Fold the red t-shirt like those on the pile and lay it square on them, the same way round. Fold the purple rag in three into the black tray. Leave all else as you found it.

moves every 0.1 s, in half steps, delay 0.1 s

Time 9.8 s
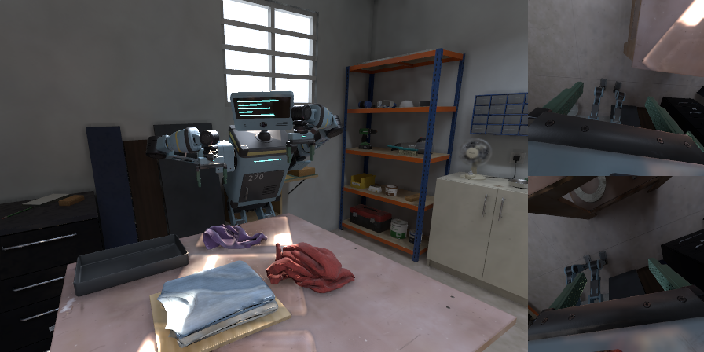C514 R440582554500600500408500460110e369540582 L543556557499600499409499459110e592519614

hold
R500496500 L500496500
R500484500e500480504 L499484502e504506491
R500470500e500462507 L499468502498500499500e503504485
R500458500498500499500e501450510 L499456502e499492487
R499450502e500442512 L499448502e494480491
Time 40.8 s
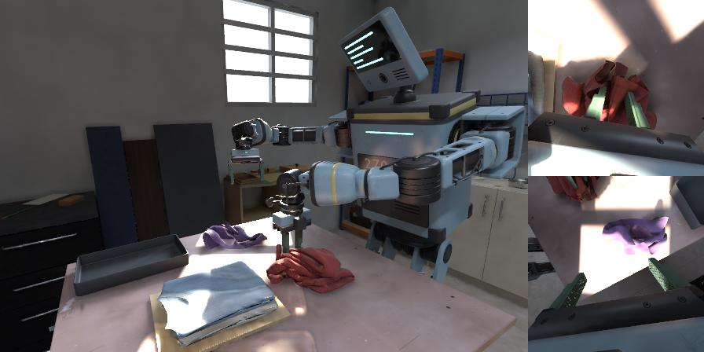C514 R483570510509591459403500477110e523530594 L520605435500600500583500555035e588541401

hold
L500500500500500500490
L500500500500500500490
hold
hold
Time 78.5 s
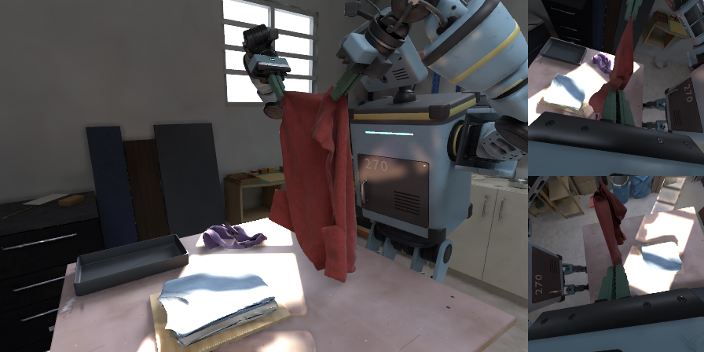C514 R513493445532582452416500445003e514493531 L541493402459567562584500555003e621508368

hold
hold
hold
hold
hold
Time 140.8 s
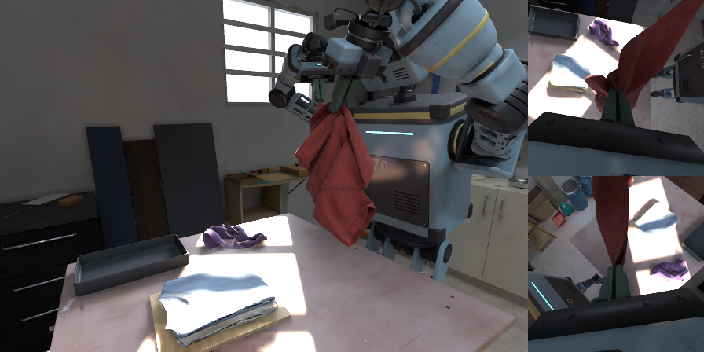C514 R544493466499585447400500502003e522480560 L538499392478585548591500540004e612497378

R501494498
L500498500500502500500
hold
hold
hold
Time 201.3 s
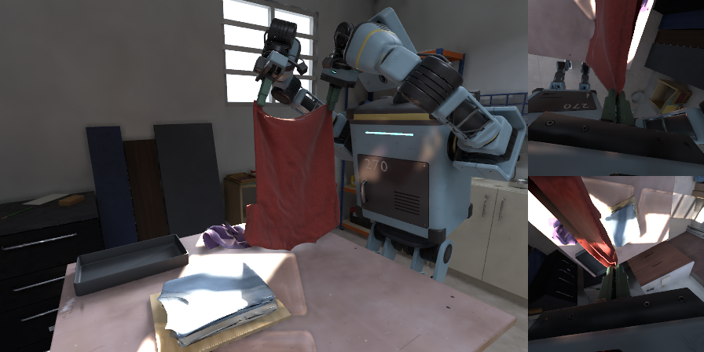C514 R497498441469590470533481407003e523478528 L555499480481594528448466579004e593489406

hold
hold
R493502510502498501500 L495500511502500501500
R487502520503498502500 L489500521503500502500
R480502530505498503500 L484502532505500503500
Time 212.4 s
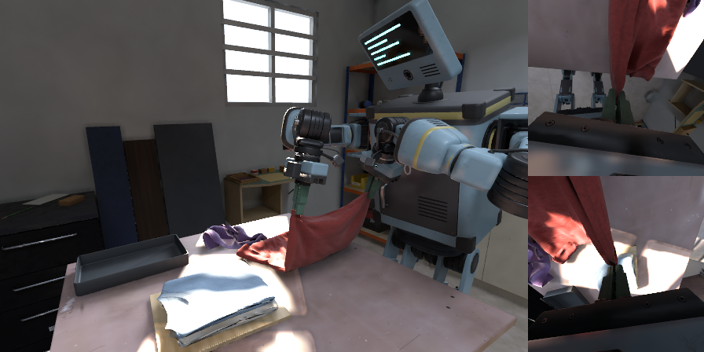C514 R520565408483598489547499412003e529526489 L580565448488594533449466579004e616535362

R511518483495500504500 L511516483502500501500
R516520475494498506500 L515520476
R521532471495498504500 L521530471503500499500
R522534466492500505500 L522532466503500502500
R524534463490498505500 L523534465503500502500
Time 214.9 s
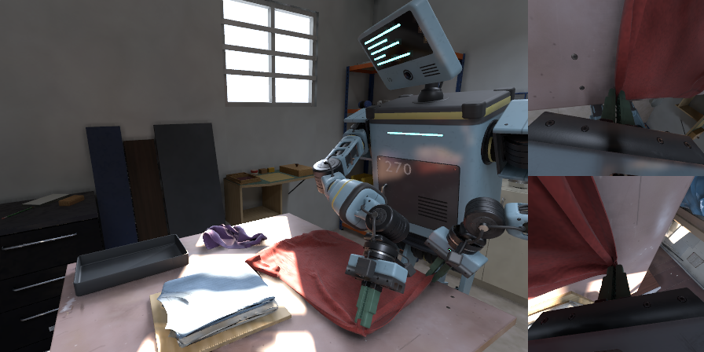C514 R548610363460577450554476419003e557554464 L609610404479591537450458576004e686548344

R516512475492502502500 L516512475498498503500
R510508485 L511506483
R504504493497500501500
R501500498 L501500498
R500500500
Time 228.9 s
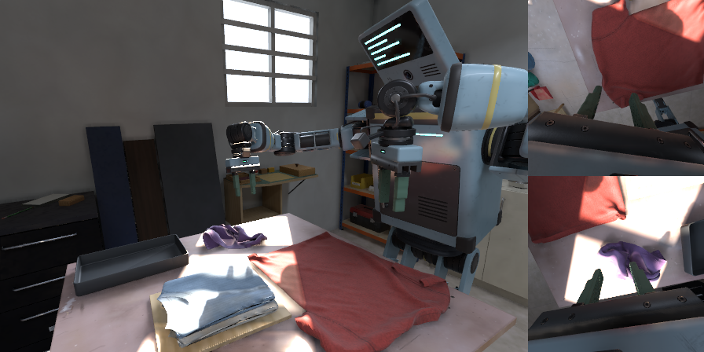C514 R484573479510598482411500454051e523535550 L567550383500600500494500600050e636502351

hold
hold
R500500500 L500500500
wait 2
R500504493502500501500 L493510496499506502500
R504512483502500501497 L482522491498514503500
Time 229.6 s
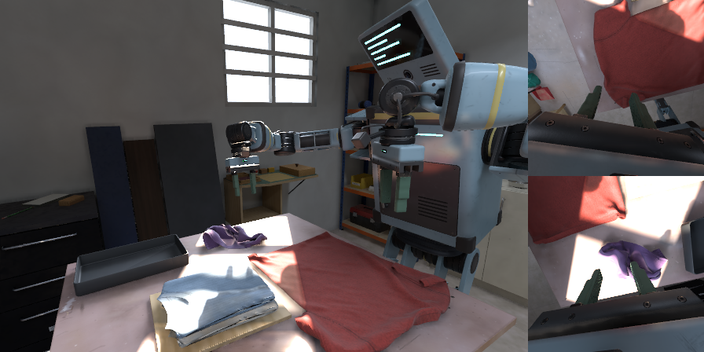C514 R484573479509598482411500454051e523535549 L566551383500600500496500600050e636502351

R506518473503498502500 L474534485496520502500
R506522466505496503496 L470540480496524502497
R505524463505498503500 L464546479496528502500
R507528459505498503500 L460550477493530503497
R508528458505496503500 L459552476493532503500e477520509
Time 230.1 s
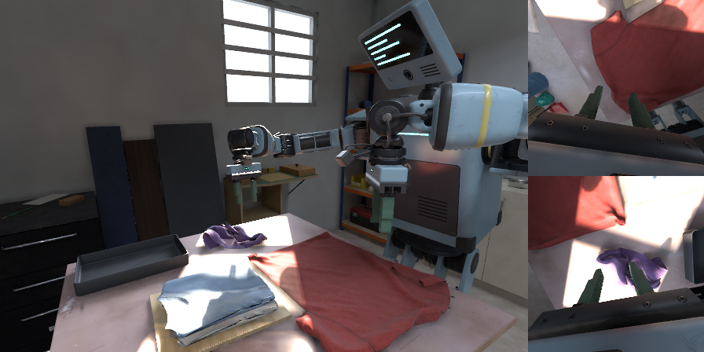C514 R485579469507599486412500452046e521538541 L557562377497600496519505598045e630509352

R508528458505496503497 L459552476495532504500
R508528458505498503500e496502462 L459550476495532504500
R508528458505498503500 L459552478493532503497
R508526458505496503500 L458550477492532505500
R508528458505496503496 L458552477494532506500
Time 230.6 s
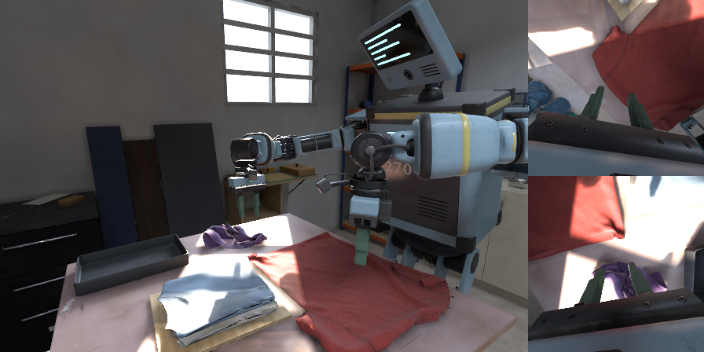C514 R488587458505600492414500449043e521540530 L546577371493599491548511587042e624516355

R508528458505498503500 L459552476495532504500
R508528458505498503500 L459552476495532504496
R508528458505496503500 L458552477493532503500
R506528458505496503500 L459550478493532503500
R506526461505498503500 L461546479495530504500
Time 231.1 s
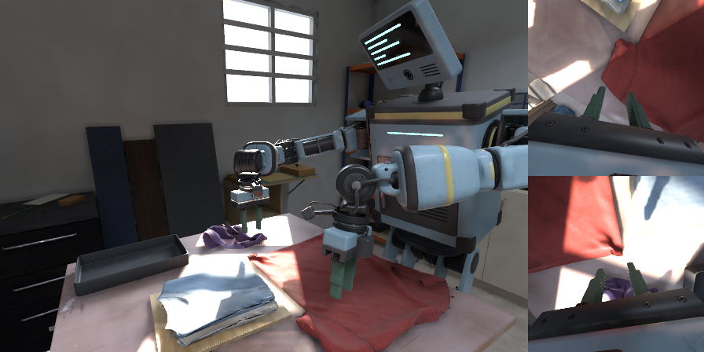C514 R490594447502600496416500446039e521542520 L535590365488599490570516570038e618523359

R506522466505498503497 L467540481495526504500e481522519
R507518471503498502500 L474532485495520504500e484516518
R506514480502498504500 L480524490496514502500e487514513
R502508489 L489514495499508502500e493508507
hold
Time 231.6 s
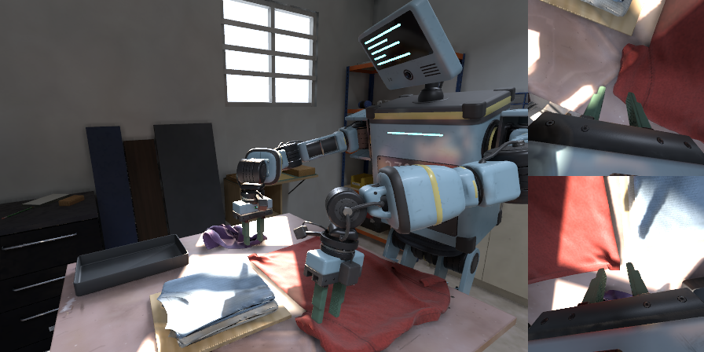C514 R491600440500600500417500445036e523544509 L528600361483598489582520554038e613530364

L498496499
hold
hold
hold
hold
R501508503 L501506498
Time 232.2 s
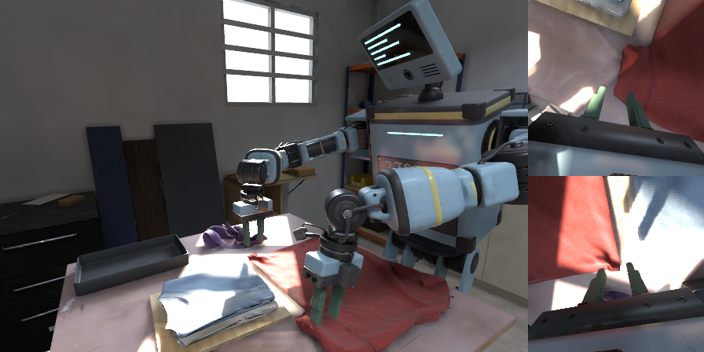C514 R491599439500600500417500445036e523543509 L528599361483598489582520554038e613530364

R501516503 L501516498
R500526504 L500524500
R498532503 L498528499
R500536504 L498532496
R501538506500500500497 L500536496
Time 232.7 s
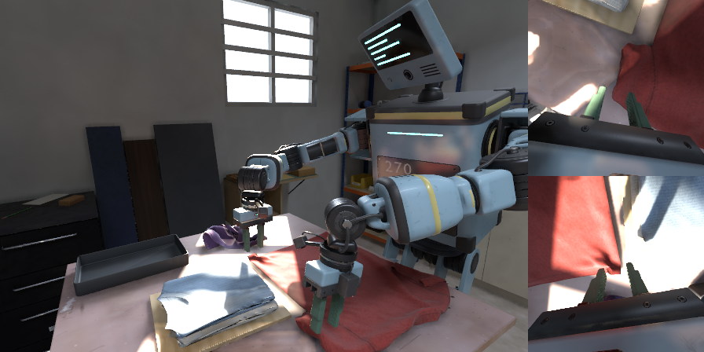C514 R491607441500600500417500445036e524547510 L528606360483598489582520554038e612534366

R500538504500500500497 L500534496
R500534504 L499530497
R501528503 L500524500
R501520503 L500518500
R499510502 L500512500
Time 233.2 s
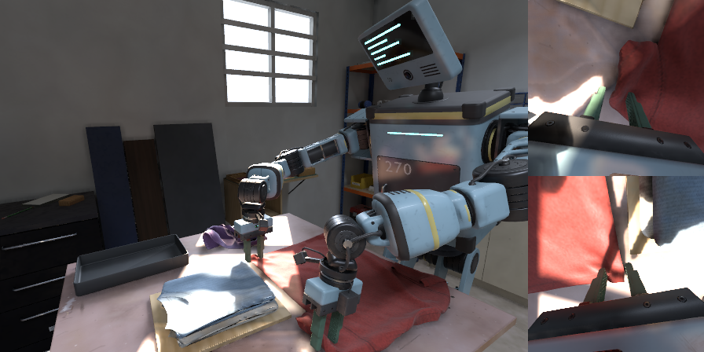C514 R491615442500600500417500445033e525551510 L528612359483598489582521554038e611538367

hold
hold
hold
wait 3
R497498498
hold
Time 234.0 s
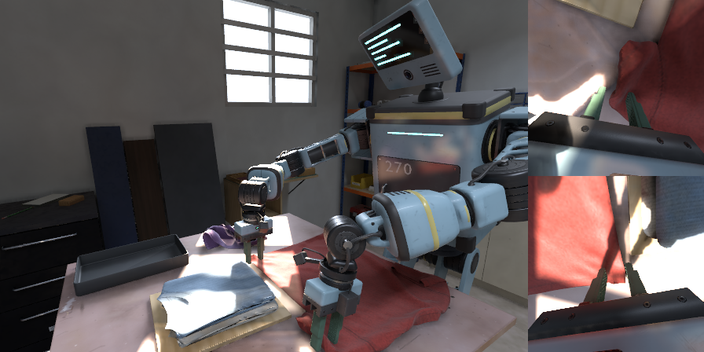C514 R491615442500600500417500445033e526551510 L528613359483598489582520554037e611538367

hold
hold
L500510500502500497500
R500502500 L500510500505500492500
L500508500506500487500
R498504499 L500508500506500487500
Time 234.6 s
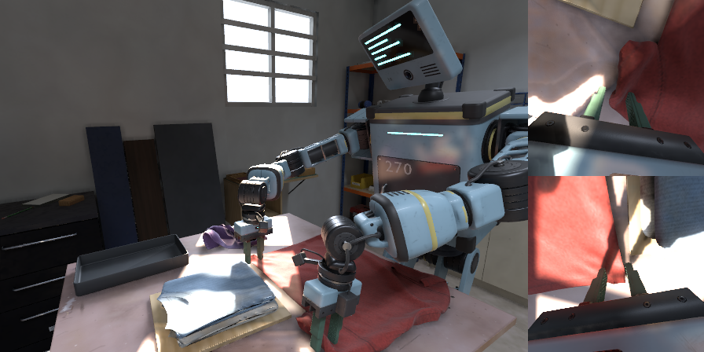C514 R491615442500600500417500445033e526551510 L528613359486599491582517554037e610539369

L498506499508500488500
R501502498 L500504500507500490500
R500502500 L502504501503500495497
hold
L501502498500500500500
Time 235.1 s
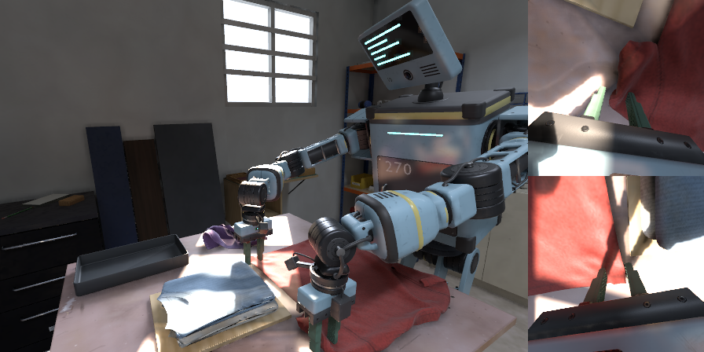C514 R491616442500600500417500445033e526551510 L528614359495600497583505555035e603541378

hold
hold
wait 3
R502502501
hold
R500502500
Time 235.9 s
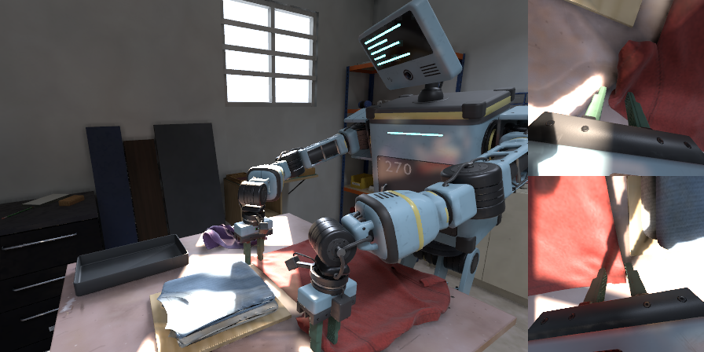C514 R491616442500600500417500445033e526551510 L528614359496600497583505555035e603541378

hold
hold
R500506500
R500508500
R500508500
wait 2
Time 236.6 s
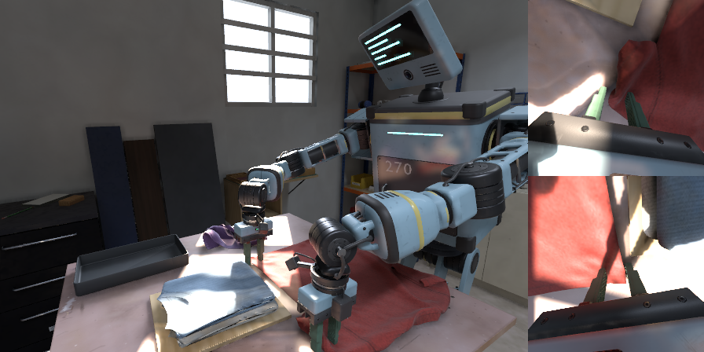C514 R491616442500600500417500445033e526551509 L528614359495600497583505555035e603541378

R502508501500500500492 L500502500500500500495
R503508502500500500490 L503502502500500500489
R505508503 L503502502
R503508502500500500490 L503502502500500500490
R505508503500500500490 L502502504
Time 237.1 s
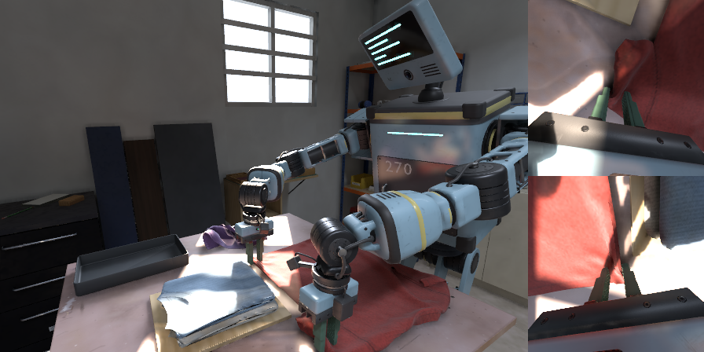C514 R492617442500600500417500445017e526552510 L529614360495600497583505555017e604541377

R504508505500500500496 L503502502498500499497
R504508505 L503502502
R505508503500500500497 L505502503500500500495
R505508503e497498508 L505502503
R504508505 L505502503
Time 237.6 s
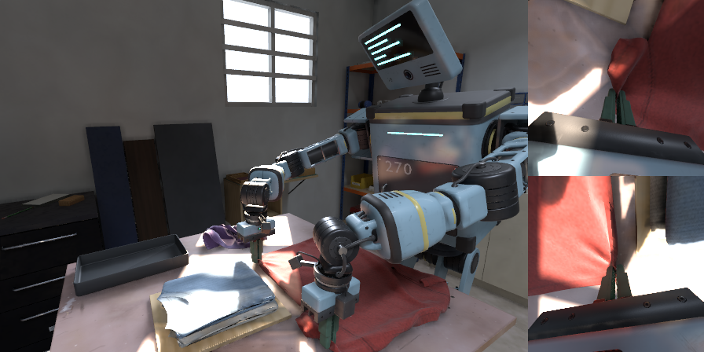C514 R493616443500600500417500445005e525552512 L530614361496600497583505555005e606541373

R504508505500500500495 L505504503
R504508505 L505504503
R504508505
hold
hold
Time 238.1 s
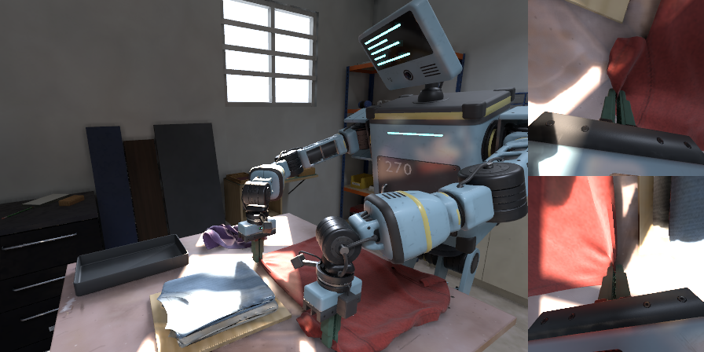C514 R494616443499600500417499445003e525551513 L531614361495600497583506555005e608540372

hold
R503504502 L502496504
R503498502 L504486505
R502492504 L507474504e508476484
R502486504 L508466505
R505482503 L510464507
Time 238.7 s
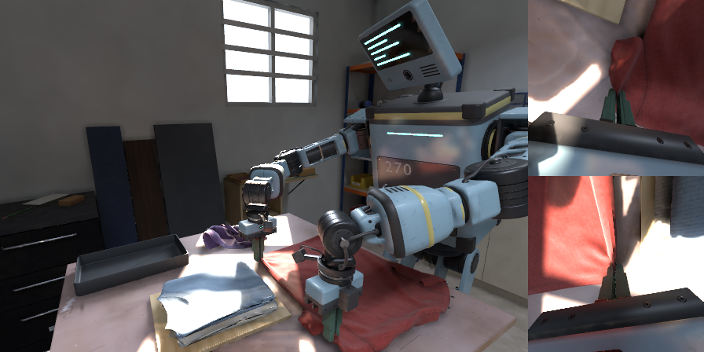C514 R494615444500600500417500445003e525551514 L532610362495600497583506555005e609538369

R505482503 L512464508
R507482504499500502500 L517464511500500500500
R510484507498500503500 L523468512498500503500
R513486509498500503500 L526474515498500503500
R513488509497500505500 L527474517498500503500
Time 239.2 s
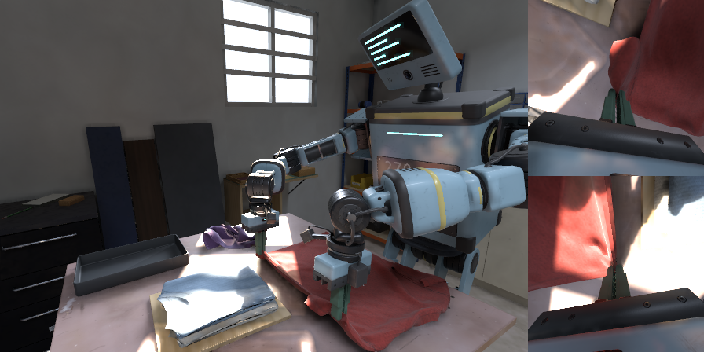C514 R497610445498600499417498445003e524550517 L537600365494600496583508555005e614531363

R513490509497500505500 L529476518497500505500
R512490510497500505500 L529478518497500505500
R515492510496500507500 L530484520496500507500e530478476
R515494510495500508500 L532488521495500508500e531480477
R514496511493500510500 L534490522496500507500e533484478
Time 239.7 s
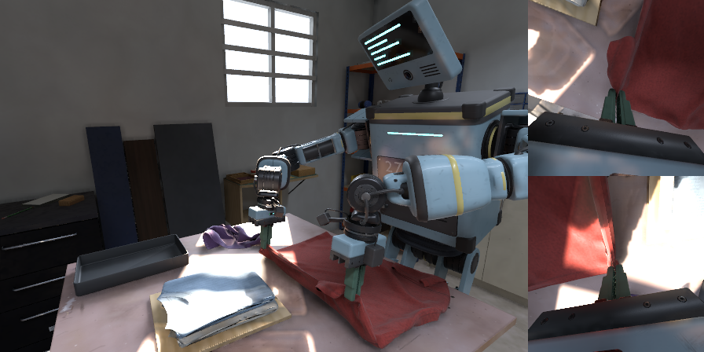C514 R501607448491599494417489445003e523549526 L545594371487599491582516554005e625524354

R514494511492500509500 L533490519496500507500
R517496511493500507500 L535494520495500508500
R515496510493500510500 L534498522495500508500
R517500511493500510500 L534502522495500508500
R517502511495500508500 L534506522495500508500
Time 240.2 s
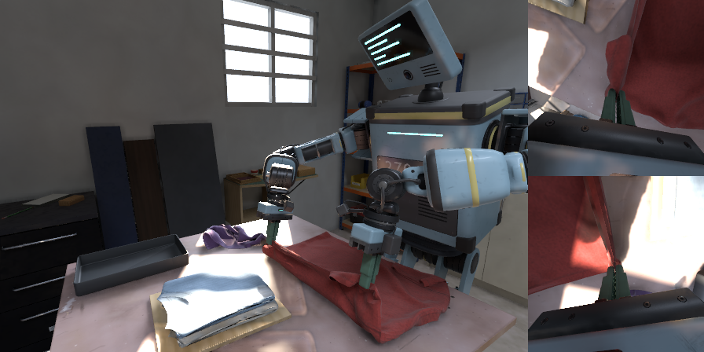C514 R505606451482598488419478446003e523550534 L555592377479597486581525554005e632522349

R514502511495500508500 L534506522495502508500
R515502510493500510500 L532508521495500508500
R515504510493500510500 L530512520495500508500
R515506510493500510500 L530518520495500508500
R512508510493500510500 L529522518495500508500e510508495
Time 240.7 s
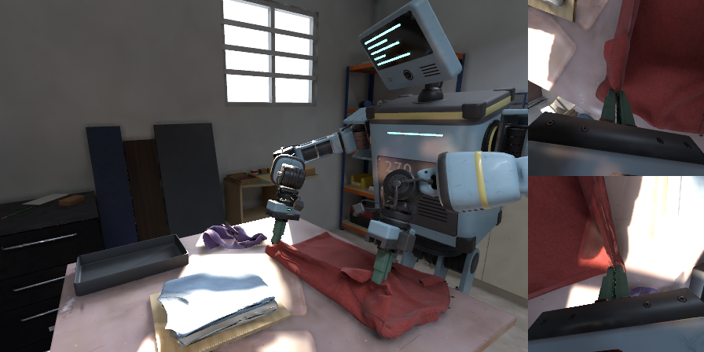C514 R509607454473595482421467448003e524551540 L563595382471594481578535552005e637524347

R512510508493500510500 L528524516495500508500e509510497
R512512508492500512500 L528526516495500508500e509514497
R512512508492500512500 L525528516493500510500
R510514507493500510500 L518532512493500510500
R505514503492500512500 L513536509493500510500
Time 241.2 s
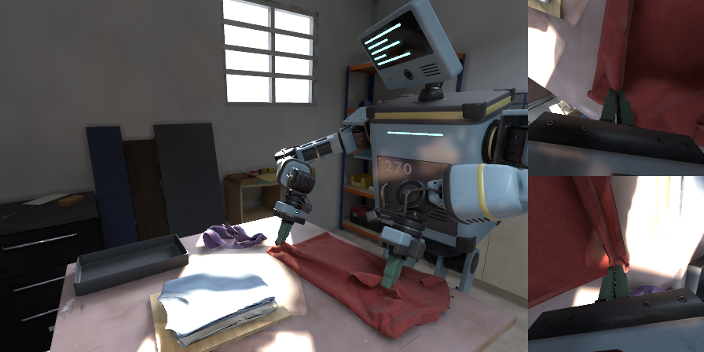C514 R512609456464590476425457450003e526553545 L570601386463590476575544550005e639527346

R503514502493500510500e504506512 L510536507493500510500
R505514503493500510500e503504509 L508532505495500508500
R503510502495500508500 L507524504496500507500
R503508502497500505500 L507518504497500505500
L503510502
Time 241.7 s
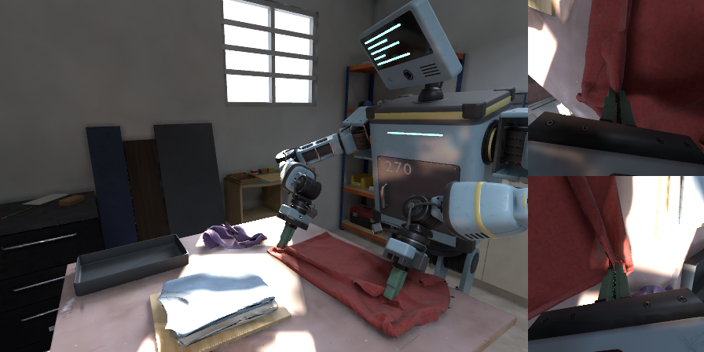C514 R513613456456585471429447453003e528556548 L572610388456585471571553547005e639535347

R500502500499500502500
hold
hold
R500500500500500500510 L500500500500500500505
R500500500500500500507
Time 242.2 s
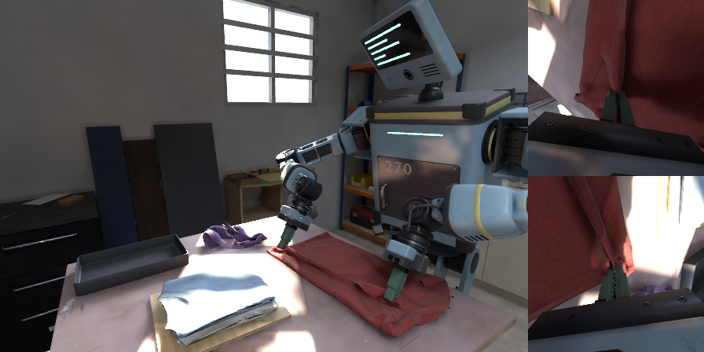C514 R513613456456585471430447453007e528556548 L572610388456585471571553547009e639536347

hold
hold
R500500500500500500510 L500500500500500500511
hold
hold
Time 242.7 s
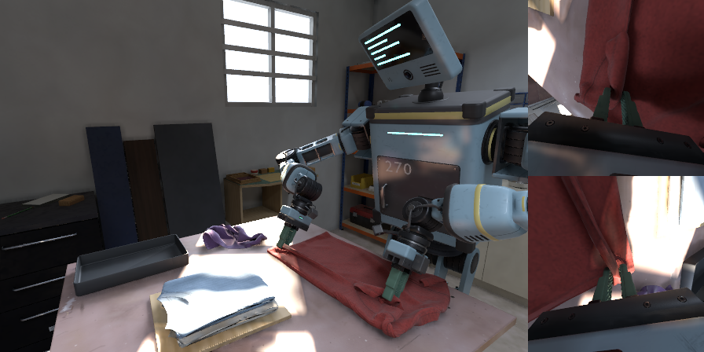C514 R513613456456585471430447453020e528556548 L572610388456585471571553547020e639536347

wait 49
R502500501 L502500501
R510496507 L508498505
R519492515501500498503 L518492512500500500503
R529484521 L527486517
R535476527503500495504 L532480521501500498504
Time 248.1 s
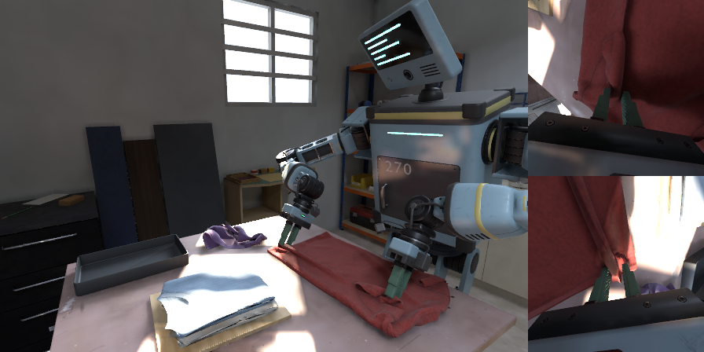C514 R517611459456585471429447453023e528555550 L576609390456585471571553547023e640536346

R537466531508500488500 L535470523505500492500e503478495
R536458533511500483503 L537462524510500485504e503466495
R537458536513500480500 L537458524512500482500
R537460536514500478500 L537460524513500480503
R545472537513500480500 L540466526514500478500
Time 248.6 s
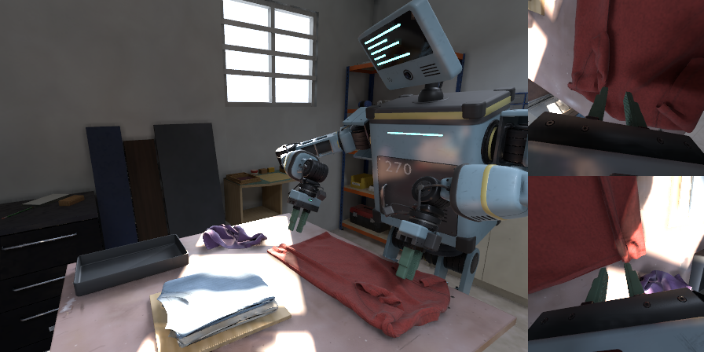C514 R526601468468592479423462449030e527550554 L585600396466591478576541550032e641530345

R554486538514500483503 L545470527515500476504
R559496538514500483500 L553476529516500475500
R560498536512500482500 L554480530515500474500
R560498536512500482500 L548482529515500474500
R560496539512500482503 L543484525515500476504e504486498
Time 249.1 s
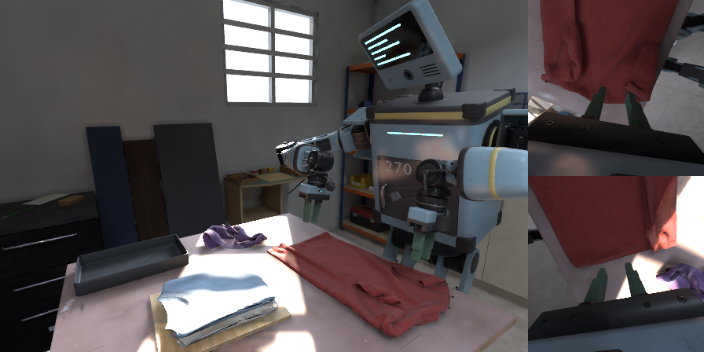C514 R543598479486599491418483445033e528547557 L600592405490599493583512555036e644524344

R555498536512500482500e501494506 L536488521512500482500e506488499
R549498531511500483500e500494504 L528492516509500487500
R540496523508500488500e501496503 L513494509504500493500
R531500518507500490500
R515498510
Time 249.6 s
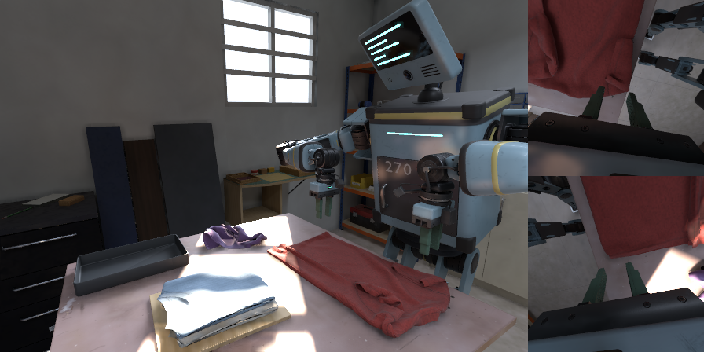C514 R556597486499600499417499445036e528546558 L606590409500600500584500555040e644522344

hold
hold
hold
R501508498 L502510501
R503516495 L505520503500500500497
R504524493 L507528504
